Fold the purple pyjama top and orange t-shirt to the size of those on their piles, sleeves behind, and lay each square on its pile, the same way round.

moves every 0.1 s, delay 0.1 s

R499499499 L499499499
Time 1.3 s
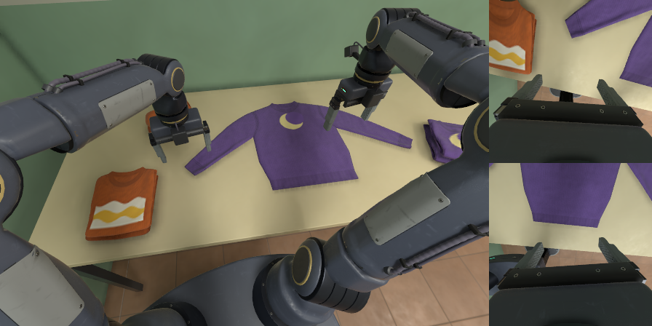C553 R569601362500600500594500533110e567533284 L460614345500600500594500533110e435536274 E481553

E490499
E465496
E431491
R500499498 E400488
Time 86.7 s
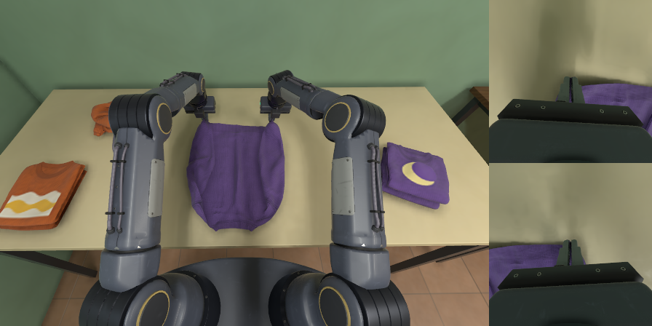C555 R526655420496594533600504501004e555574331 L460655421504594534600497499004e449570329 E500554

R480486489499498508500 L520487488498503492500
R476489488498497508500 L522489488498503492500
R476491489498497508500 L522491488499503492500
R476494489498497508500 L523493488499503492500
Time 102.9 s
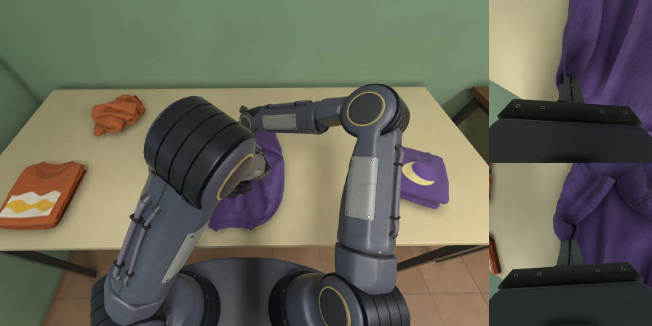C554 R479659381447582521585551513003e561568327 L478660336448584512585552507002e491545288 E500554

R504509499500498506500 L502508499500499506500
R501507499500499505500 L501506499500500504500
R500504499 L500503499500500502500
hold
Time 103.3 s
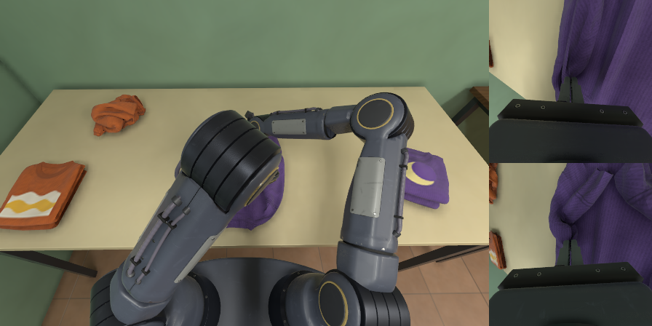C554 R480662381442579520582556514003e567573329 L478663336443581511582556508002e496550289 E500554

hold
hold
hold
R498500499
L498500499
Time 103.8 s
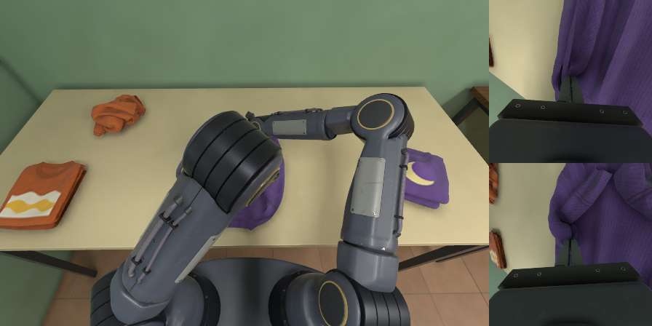C554 R480662381442579520582556514003e566573329 L478663336443582511582556508002e496550289 E500554

hold
hold
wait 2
R500500499 L502499499500500501500
R502500499 L504499499
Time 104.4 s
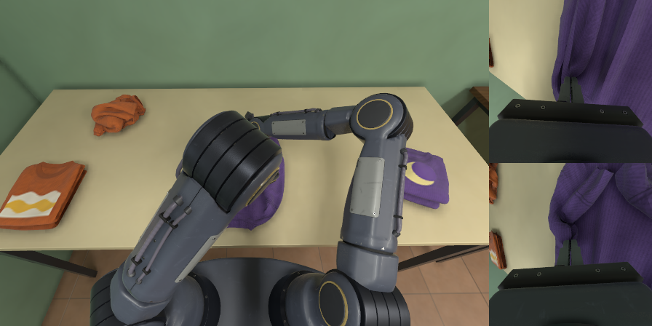C554 R480662381442579520582556514003e566573329 L478663336443581511582556508002e496550289 E500554

R504499499500499500500 L506500499
R505499499 L508500499501500501500
R505499500 L509500499
R505499499500500501500 L509499500500500501500
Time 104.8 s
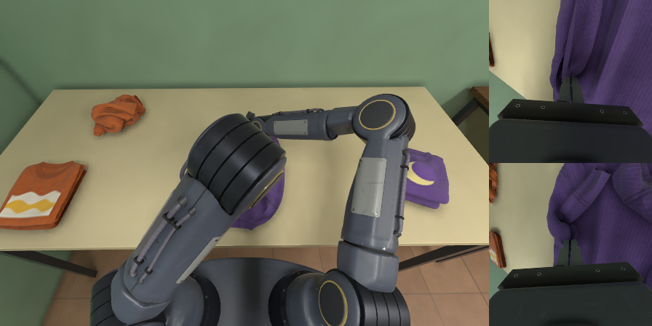C554 R482662381442579520582556514003e568574329 L482663336442580512581558508002e498551288 E500554

R503499499 L506499500
R503499499 L504500500500500501500
L502500499
hold
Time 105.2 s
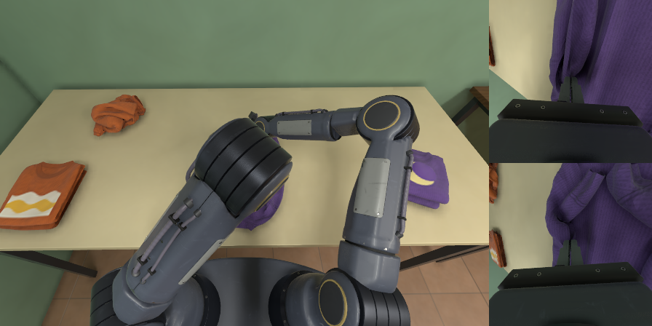C554 R483662381441579520581557514003e570574328 L484663336441580511581559508002e499552288 E500554

R499500499
hold
hold
hold
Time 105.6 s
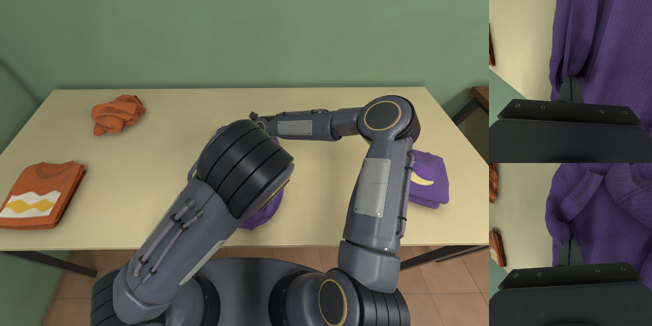C554 R483662381441579520581557514003e570574328 L484663336441580512581559508002e499552288 E500554

R500499499500500500505 L500499499500499500510
R500499499500500500510 L500499499500499500511
R500498499 L500499500
R500498499500500500517 L500499500500500500516
L500498499
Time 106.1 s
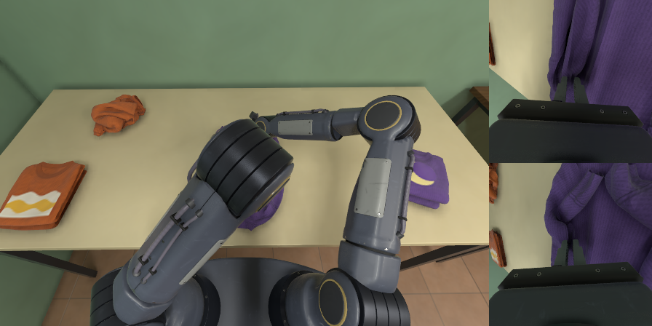C554 R484662381441579520581557514020e570574328 L484663336441580511581559508019e499552288 E500554

R500499500
hold
hold
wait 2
R503490499500500498500 L504491499500501496503
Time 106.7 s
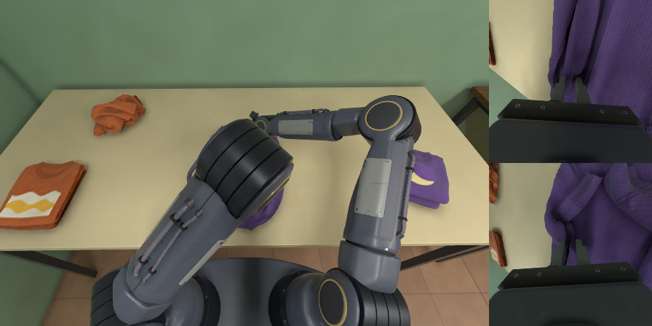C554 R484662381441579520581557514020e570574328 L484662336441580511581559508019e499552288 E500554

R507481498500501495504 L509481499501501492504
R512473498500502492500 L510473499501502489500
R519470498500502490500 L507471499500502487500
R529472496499503488500 L499473500501502487500
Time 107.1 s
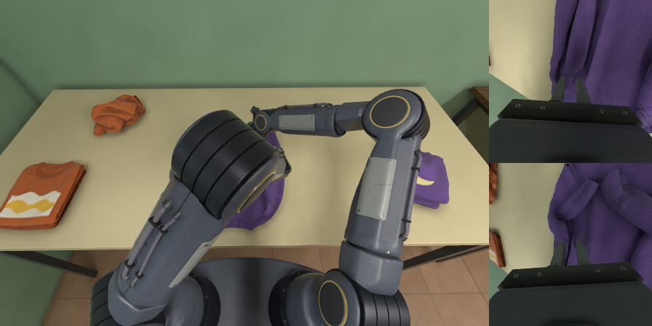C554 R488654381448583520586550513023e569564322 L488654336451586513587548507023e488542284 E500554

R537476493499503488500e506474478 L491477500501502488500
R544479489499503488500e512477476 L484480501501502488500
R549482487499502488500 L481483502502502488500
R549486484498502487500 L478485503502502488500
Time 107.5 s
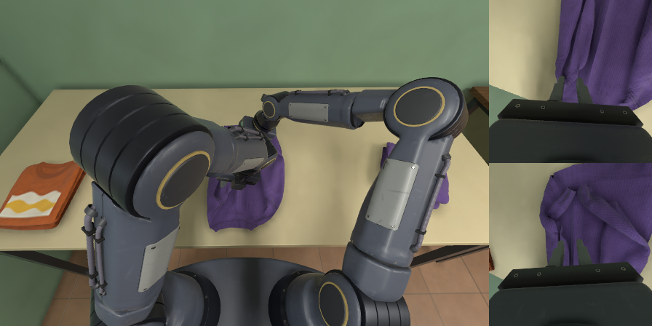C554 R504644377464591521593535508024e572553312 L484645337468594515595532505023e471534281 E500554

R546490481498503488500 L478487504502502488500
R538495479498503489500 L479490505501502490500
R535498476498502490500 L481491507501502491500
R531500470497501490500 L481492511501501492500
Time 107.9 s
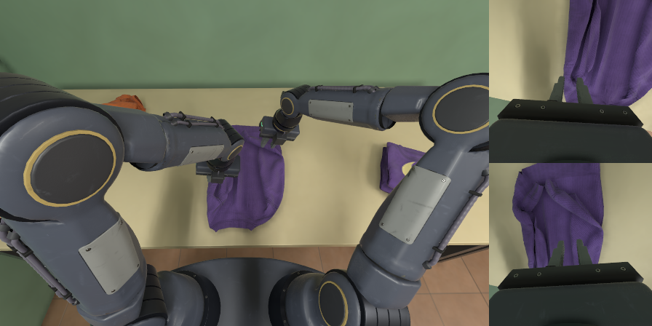C554 R524641368482596519598518504024e575545301 L474640340486597518599514502023e454530278 E500554

R528501464497501491500 L482492515502501493500
R526502458497501491500 L481493518502501493500
R523503455497502491500 L482495520502501493500
R517504461497502492500 L485497518501501494500
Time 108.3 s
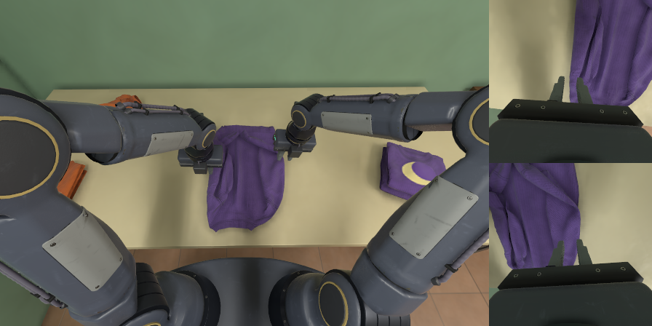C554 R536642352495599516600505501024e576539290 L466637347497598520600503501023e445530279 E500554

R511504470498501495500 L489498514501501496500
R506503483 L494499507
R502501493499500499500
hold
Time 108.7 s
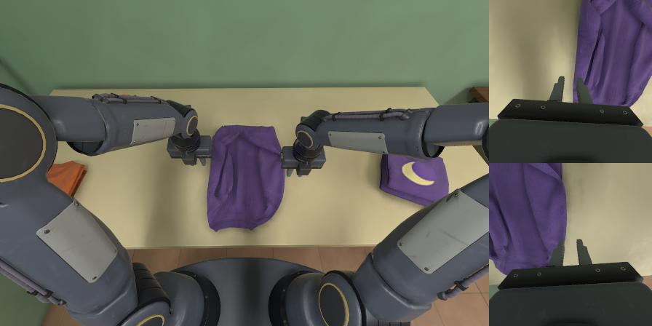C554 R539643344500599514600500500024e576537286 L463637351500598521600500500023e442531281 E500554

hold
R499500499 L506499506501500500500
R499500498 L512499513
R498501497 L520500522502500500500
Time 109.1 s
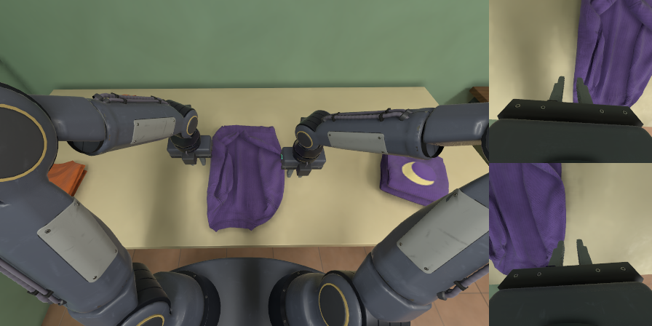C554 R539643344500599513600500500024e576537286 L465637353500598522600500500023e444531283 E500554

R497502496501500500503 L525500528503500500500
R497503495 L528500530504500500500
R497503496 L528501530504500500500
R496504496 L528501530504500499500
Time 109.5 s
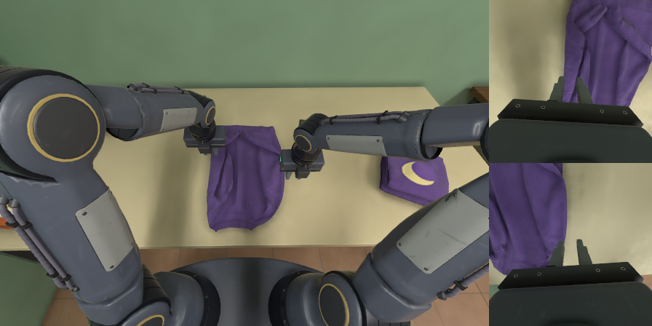C554 R538644342500599514600500500026e575537286 L475637365500597526600500500023e454535291 E500554

R496504496 L528501530504500499500
R496504496 L527502528504500500500
R496504496 L528502527504500500500
R496505496 L529502527504500500500
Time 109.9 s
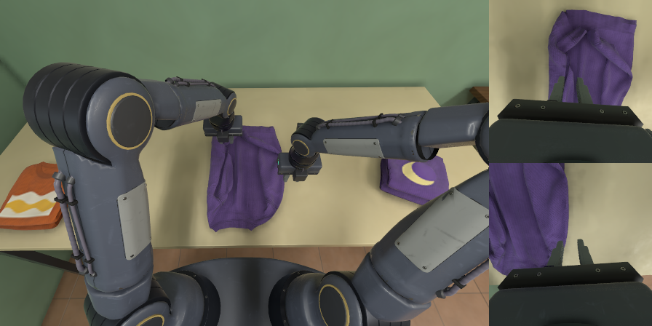C554 R536646341500599514600500500027e574537287 L487638377500595530600500500023e463540299 E500554

R496505496 L529502527504500500500
R496505496 L530504526
R495505497 L531505526502500500500
R495505497 L532508527
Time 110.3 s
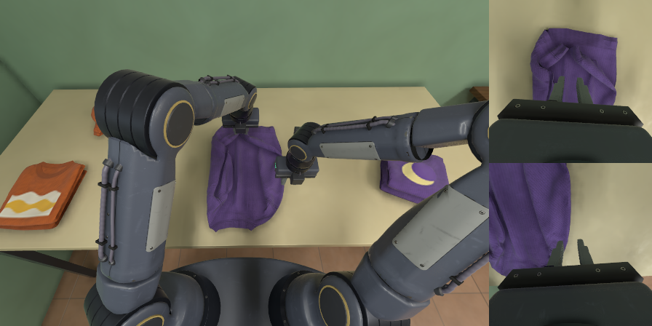C554 R534649340500599514600500500027e573538289 L500640389500594534600500500023e473549307 E500554

R495505497 L533510526502500499500
R494506497 L534512525
R494507497 L533514524
R495508497 L529517522502500500500
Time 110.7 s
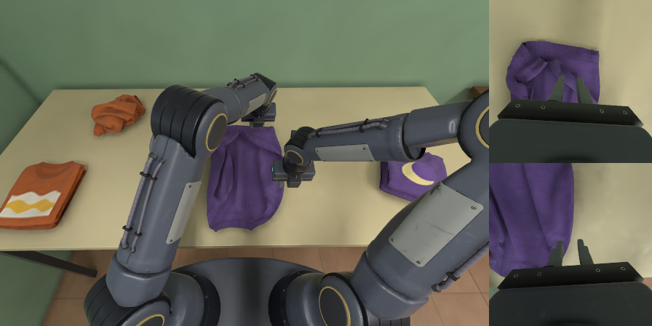C554 R532652339500599514600500500027e572538292 L516645402500594535600500500023e482562316 E500554

R495509497 L525518520
R496512497 L521522518
R496514497 L516525515
R497514497e497506514 L510524510
